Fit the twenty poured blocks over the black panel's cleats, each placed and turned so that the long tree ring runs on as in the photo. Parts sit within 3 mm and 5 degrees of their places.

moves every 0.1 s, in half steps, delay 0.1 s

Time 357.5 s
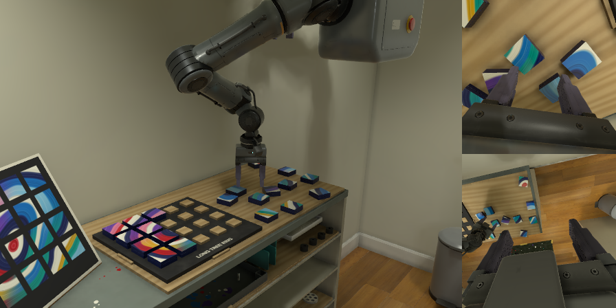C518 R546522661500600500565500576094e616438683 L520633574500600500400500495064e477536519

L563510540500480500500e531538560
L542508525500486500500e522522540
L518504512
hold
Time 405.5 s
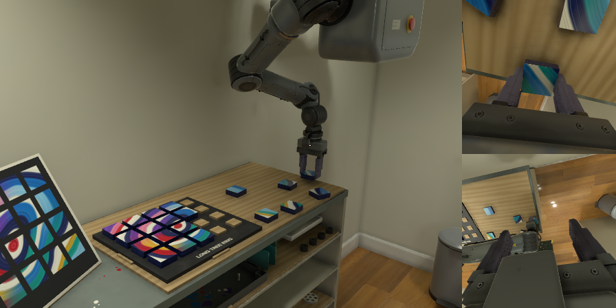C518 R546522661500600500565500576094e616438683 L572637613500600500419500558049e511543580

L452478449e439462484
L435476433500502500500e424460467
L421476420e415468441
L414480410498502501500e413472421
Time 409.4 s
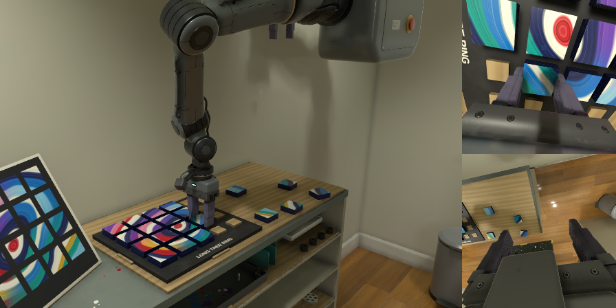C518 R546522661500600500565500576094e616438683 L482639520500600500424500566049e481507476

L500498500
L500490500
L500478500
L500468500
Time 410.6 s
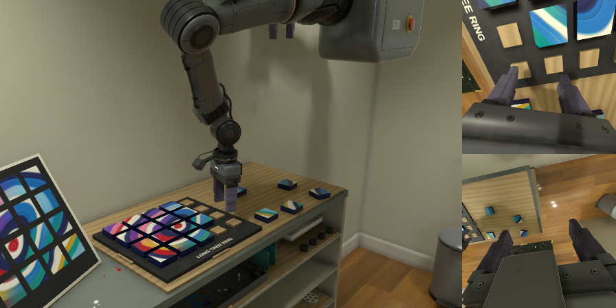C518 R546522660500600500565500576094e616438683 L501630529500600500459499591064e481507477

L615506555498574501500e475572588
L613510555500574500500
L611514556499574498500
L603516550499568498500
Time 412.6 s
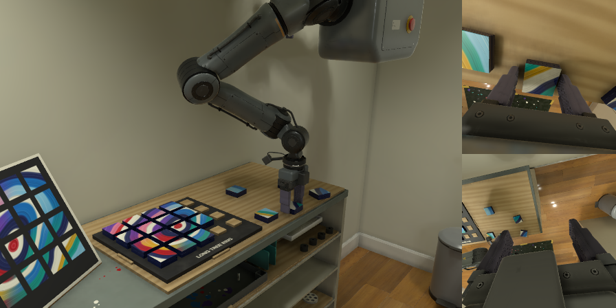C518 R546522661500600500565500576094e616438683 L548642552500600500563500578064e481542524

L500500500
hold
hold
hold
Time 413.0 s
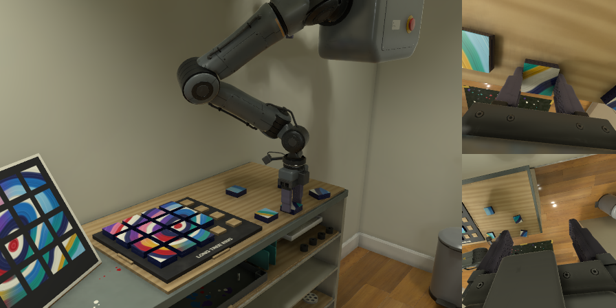C518 R546522661500600500565500576094e616438683 L548642552500600500563500578050e481542524

hold
hold
L500476500
L498454501500498500500
L490460494500486500500
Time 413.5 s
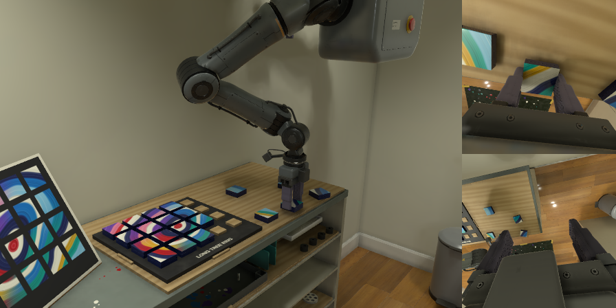C518 R546522661500600500565500576094e616438683 L548638552500600500563500578049e480541524

L484476488500474500500
L475478478500458500500
L465476472500442500500
L457478466500432500500
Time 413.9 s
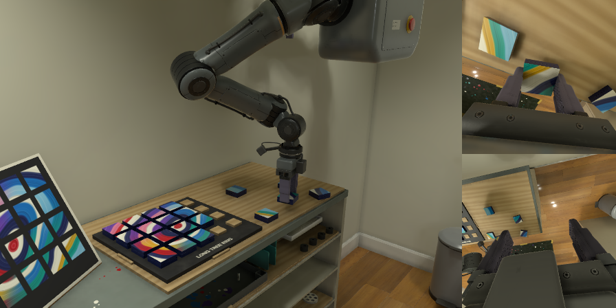C518 R546522661500600500565500576094e616438683 L544632548500600500541500591049e478538516

L454480463500426500500e495452416
L454484461500422500500
L452488464500422500500
L454490463500422500500
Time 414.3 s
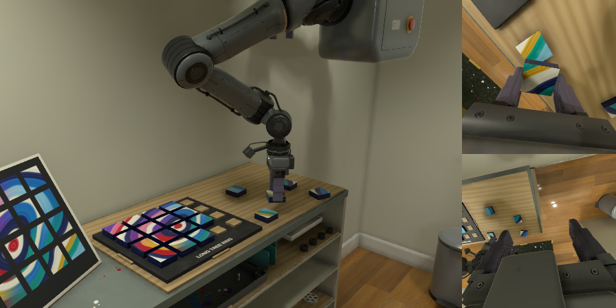C518 R546522661500600500565500576094e616438683 L534628540500600500484500599049e477528497

L454492463500422500500
L452496464500424500500
L452498464500424500500
L452500464500422500500
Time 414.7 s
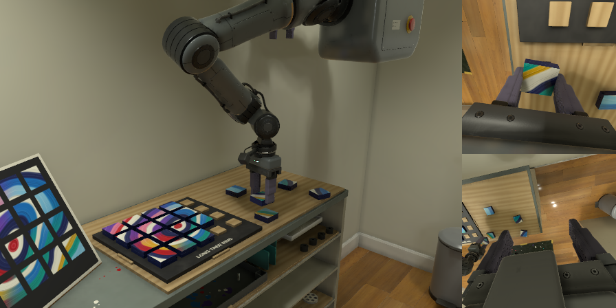C518 R546522661500600500565500576094e616438683 L525627533500600500437500577049e481517481

L452502462500422500500
L452502462500422500500
L454504463500424500500
L454506463500424500500
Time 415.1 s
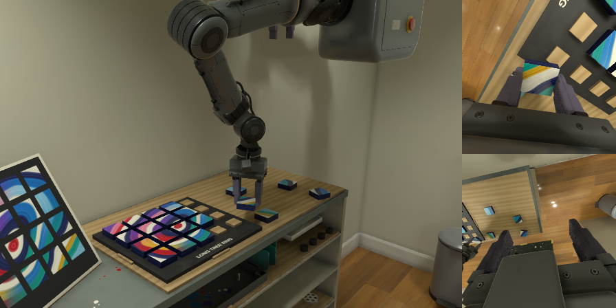C518 R546522661500600500565500576094e616438683 L513627524500600500402500520049e486509471

L452506464500422500500
L452506464500422500500
L454508463500424500500
L457508466500428500500
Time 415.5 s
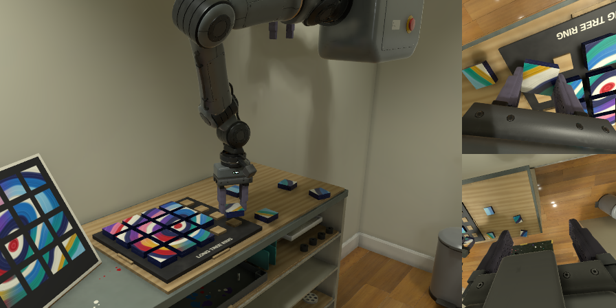C518 R546522661500600500565500576094e616438683 L502628515500600500408500461049e489503465

L462506469500438500500
L471506477500454500500
L482504486500470500500
L492502494498486501500
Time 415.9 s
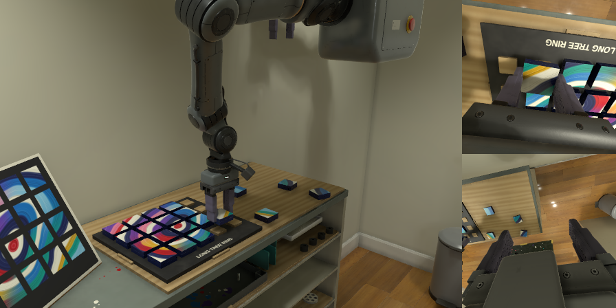C518 R546522660500600500565500576094e616438683 L495630510500600500430501429049e491500463

L497500497498496501500
hold
hold
L501518502
L501536502
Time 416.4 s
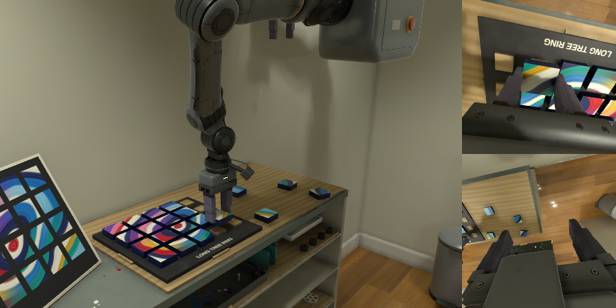C518 R546522661500600500565500576094e616438683 L494630509500600500435500424049e491500463

L501536502
L500526500
L500518500
L500514500
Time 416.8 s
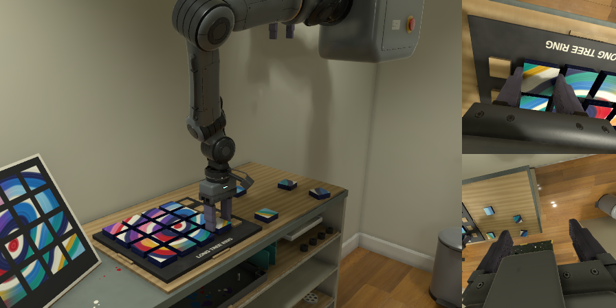C518 R546522661500600500565500576094e616438683 L494637509500600500435500424049e489505466

Le492502508
hold
hold
hold
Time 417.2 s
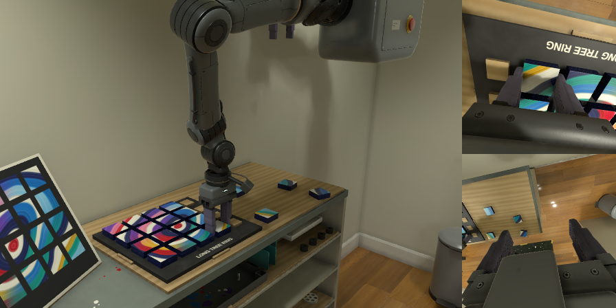C518 R546522661500600500565500576094e616438683 L494639509500600500435500424049e487505468

L502500499500500500510
L502500499500500500505
hold
hold
L500498500
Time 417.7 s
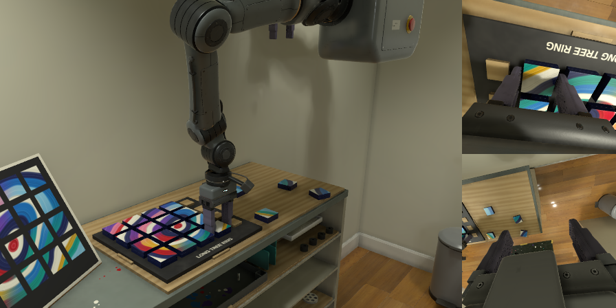C518 R546522661500600500565500576094e616438683 L494639509500600500435500424054e488505468

L498490501
L498478501
L500468500
L503464503500500500510
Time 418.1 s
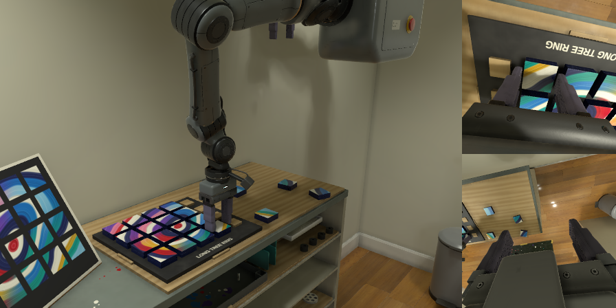C518 R546522661500600500565500576094e616438683 L494635509500600500435500424054e488504466

L514474513500510500500
L530490525500520500500
L550496544500532500500
L564496559500544500500
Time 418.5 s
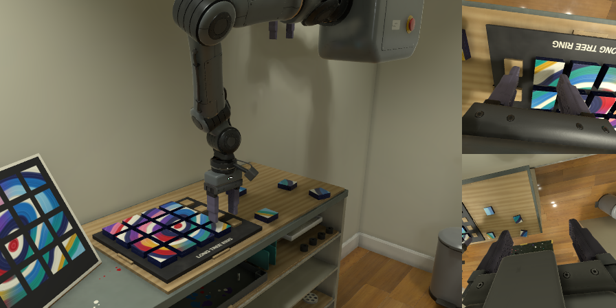C518 R546522661500600500565500576094e616438683 L499631513500600500427500432064e489502465

L577496568500552500500
L585494574500558500500
L588496577499560498500
L588498577499560498500e465574591
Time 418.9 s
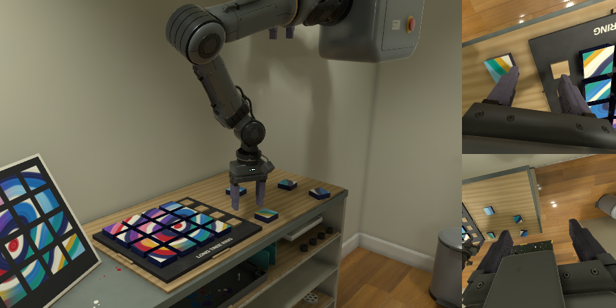C518 R546522660500600500565500576094e616438683 L516630529500600500406500467064e484511473

L586500578500558500500e470580608
L586502578500558500500e481588626
L588504575500558500500e496590642
L588506575500560500500e514588654
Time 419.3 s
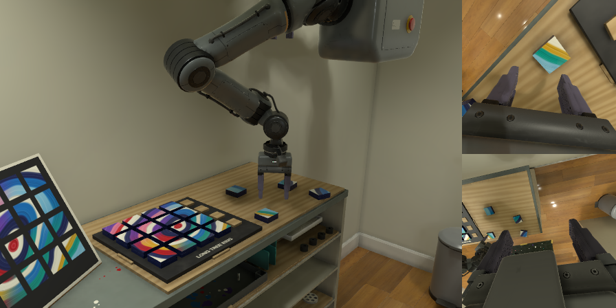C518 R546522660500600500565500576094e616438683 L536630546500600500401500512064e479529496

L586508578500560500500e534580659
L588510577500558500500e550566663
L588512577500558500500e555534682
L588512575500558500500e562508682
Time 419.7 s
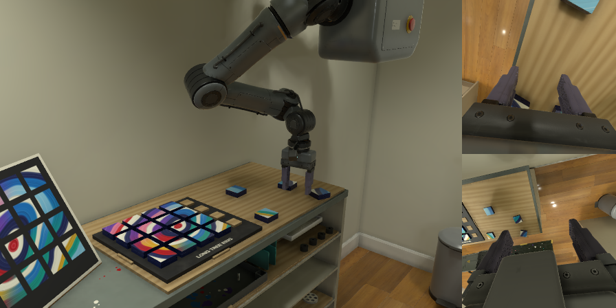C518 R546522660500600500565500576094e616438682 L555632562500600500416500555064e485547531

L578512571498554501500e569494655
L571512561498548501500e567490620
L554508545500536500500e553494577
L535504528499524498500e532500539
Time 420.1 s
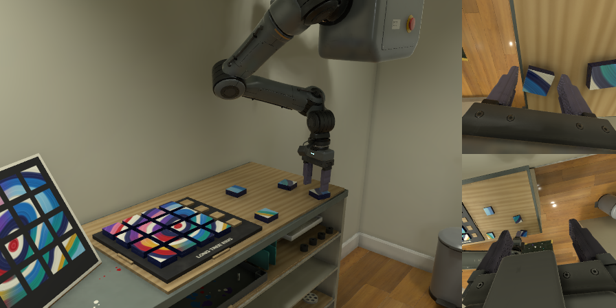C518 R546522661500600500565500576094e616438683 L572635577499600500444500583064e499547565

L516502512499512498500
hold
hold
L500500500
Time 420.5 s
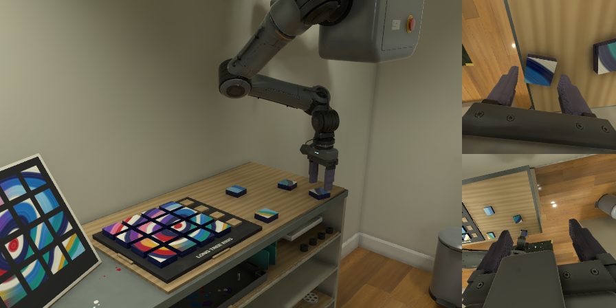C518 R546522661500600500565500576094e616438683 L575635580500600500451500587064e504547570

L500504500
L500518500
L498532501
L500532500500498500500
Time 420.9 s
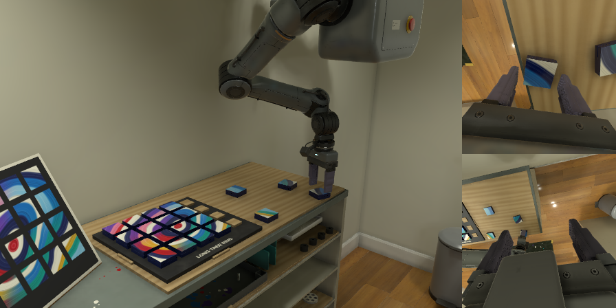C518 R546522661500600500565500576094e616438683 L575638580500600500450500587064e504547570

L500524500
L500512500
hold
hold
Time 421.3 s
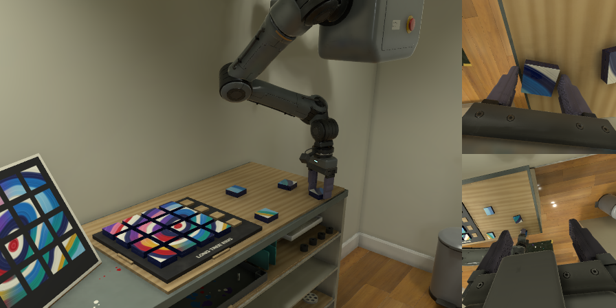C518 R546522661500600500565500576094e616438683 L575642580500600500450500586064e504549568

L502500499500500500476
hold
hold
hold
hold
